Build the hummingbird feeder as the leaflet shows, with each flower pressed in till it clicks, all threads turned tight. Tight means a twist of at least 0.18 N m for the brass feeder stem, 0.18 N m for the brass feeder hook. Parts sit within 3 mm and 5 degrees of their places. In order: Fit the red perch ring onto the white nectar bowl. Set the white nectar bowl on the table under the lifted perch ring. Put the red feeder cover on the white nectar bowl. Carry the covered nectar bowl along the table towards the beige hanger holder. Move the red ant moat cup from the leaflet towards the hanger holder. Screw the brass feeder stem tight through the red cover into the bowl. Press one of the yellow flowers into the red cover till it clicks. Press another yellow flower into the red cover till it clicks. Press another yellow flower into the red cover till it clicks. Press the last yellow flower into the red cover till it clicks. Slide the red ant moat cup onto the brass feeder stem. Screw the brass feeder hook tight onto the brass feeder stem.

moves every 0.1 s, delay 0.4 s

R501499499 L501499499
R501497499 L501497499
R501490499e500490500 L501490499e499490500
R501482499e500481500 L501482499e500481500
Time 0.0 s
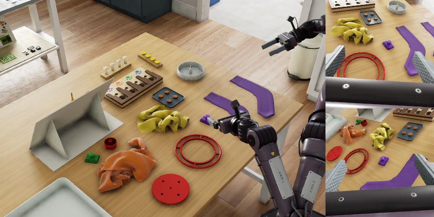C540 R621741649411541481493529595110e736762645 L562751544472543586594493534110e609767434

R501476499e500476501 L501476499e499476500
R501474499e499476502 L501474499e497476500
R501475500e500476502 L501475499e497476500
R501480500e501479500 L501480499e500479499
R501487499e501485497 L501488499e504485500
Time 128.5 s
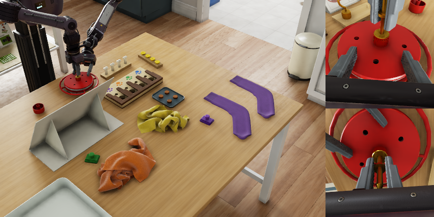C540 R384804690500600500562500422017e326700662 L386812699485537408401500516072e426751823

R499500500500547499500
R499500500500543500500
R499500500500534500500e503499502
R500500500500528500500e504494503
R500500500500527500500
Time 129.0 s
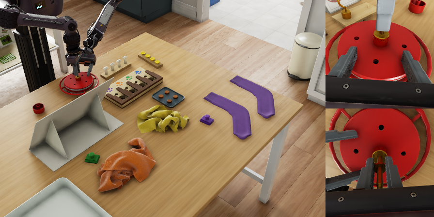C540 R384804690500600500476500403017e324706659 L386812699485537408401500516072e426751823

R500500500500527500500
R500500500500527500500e501504500
R499500500500521500500e500498500
R499500500500511500500
hold
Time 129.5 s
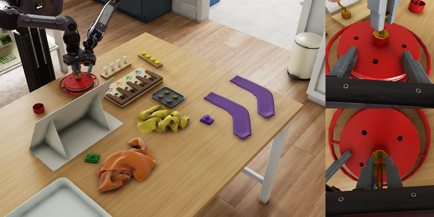C540 R384804690500600500423500436017e324707659 L386812699485537408401500517072e426751823

hold
hold
hold
hold
hold
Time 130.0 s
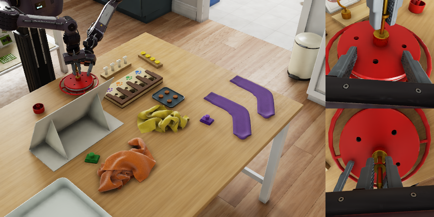C540 R384804690500600500408500462017e324707659 L386812699485537408401500516072e426751823

hold
R499500499500500500523
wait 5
R500500500
hold
R500500500499496498500
R500500499496490495500
R501500498494486493500
R501500498494485492500
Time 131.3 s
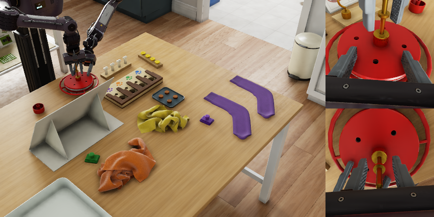C540 R384805690500600500408500462040e324707659 L386812699485537408401500516072e426751823

R501500499494485492500
R501500499493485492500
R502500499493484492500
R502500499494484492500e491496497
R501500499494485492500
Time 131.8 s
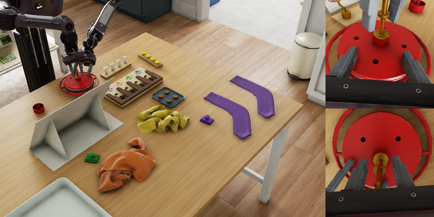C540 R385805689510599493417505445040e321706658 L386812699485537408401500517072e426751823

R501499500494485492500
R501499500494485492500
R502500500494485492500
R502500500494485492500
R501500500494485492500
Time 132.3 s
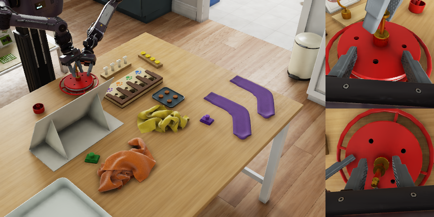C540 R386805689528595487438507422040e316704656 L386812699485537408401500517072e426751823

R501499500493485492500
R501499501494484492500
R501503501495487493500e480511495
R500510500497493496500e488517496
R500517500e496519498
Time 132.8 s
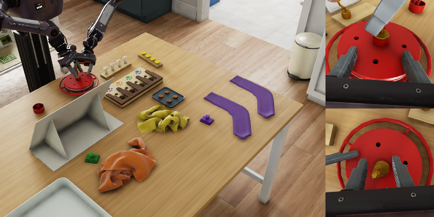C540 R387805689546588487464505407040e307706653 L386812699485537408401500517072e426751823

R501519500e498521499
R500515501e497518498
R499507500e498508499
R499501500
hold
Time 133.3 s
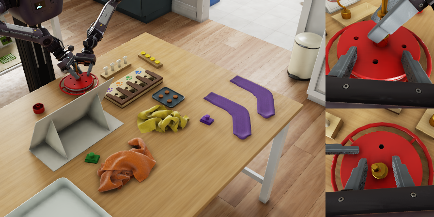C540 R387808689556582489482500402040e300712651 L386812699485537408401500516072e426751823

R500499500500499500460
hold
R500500500
hold
hold
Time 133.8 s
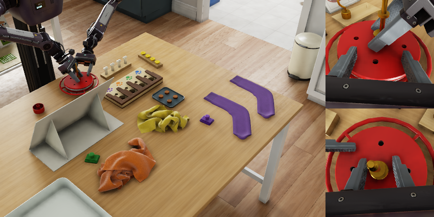C540 R387812689556582490482500402040e299716651 L386812699485537408401500516072e426751823

hold
R500500499500505500500
R499500498500512500500
R499500497500518500500
R499500497500519500500
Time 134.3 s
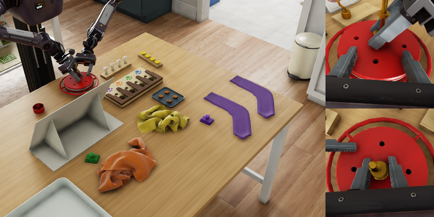C540 R388812689556582490483500402027e299716651 L386812699485537408401500516072e426751823

R499501497500519500500
R499501498500519500500
R499501498500519500500
R499501498500520500500
R499501498501520500500
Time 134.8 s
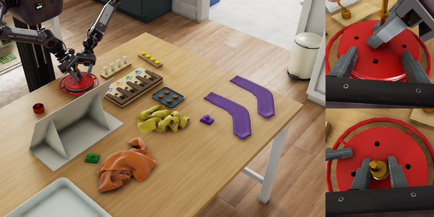C540 R387812688553582478462500408027e305719652 L386812699485537408401500516072e426751823

R498501499501519500500e529508514
R499500499500516499500
hold
R500500499500503500500
hold
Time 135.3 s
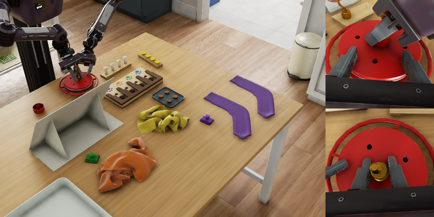C540 R387812687542582461433500426027e318726657 L386812699485537408401500516072e426751823

hold
R500500499500501500517 L500503504
L500493506
L502485513
L503482523
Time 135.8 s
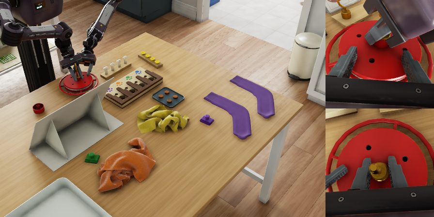C540 R386812687537582456424500435027e324727660 L386812699485537408401500517072e426751823

L505487536
L507490545
R499500502 L507491548
R499498502e504494502 L507492544
R495486506e509481501 L504496527
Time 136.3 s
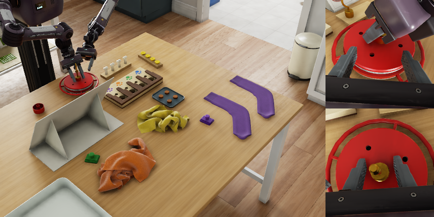C540 R387812686537582456423500436044e324727660 L387807707485541410401500516072e427746829

R490472510e513468503
R488467513e516460508
R488466513e516453511 L499500499e502500496
R488465514e513450514
R488468513e508454514
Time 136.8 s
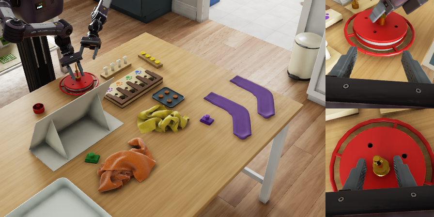C540 R385808689537582456423500436044e326723660 L391803727485541410401501516072e422734850

R491481508e504473510
hold
hold
R499500499
hold
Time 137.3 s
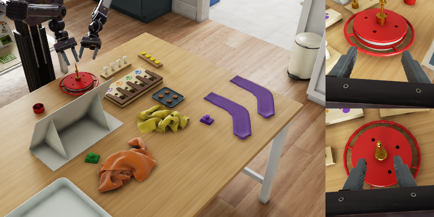C540 R380790696537582456423500436044e333699667 L391803727485540410401500516072e423734850

hold
R498499501 L498499501
R498499501 L497500500
R498499501
hold
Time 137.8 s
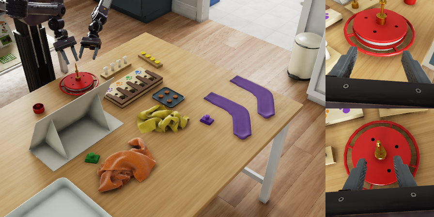C540 R379790696537582456423500436044e333697668 L391803727485541410401500516072e423734850

L499499500
hold
L503492500500499500465
L510479501501497500500
L524477502502493501500
L540490504504488502500
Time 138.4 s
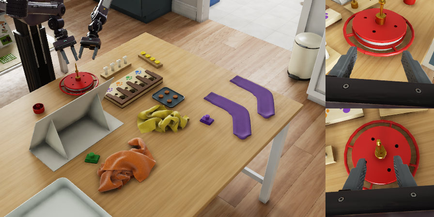C540 R379790696537582456423500436044e334696668 L390803727485541410401500516072e423734850

L550500505505485502500
L553503505505485501500
L553503505504485501500
L552503506504484501500
L552503506505484501500
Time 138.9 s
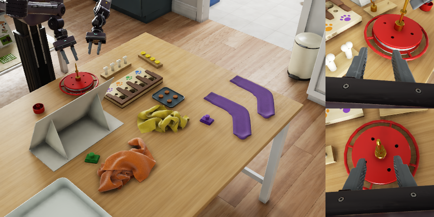C540 R379790696537582456423500436044e334696668 L404797729497544411400498503037e421729855

L552502506505484502500
L551503506505484502500
L551503506505485501500
L552502507505485501500e508498488
L551503507505484501500
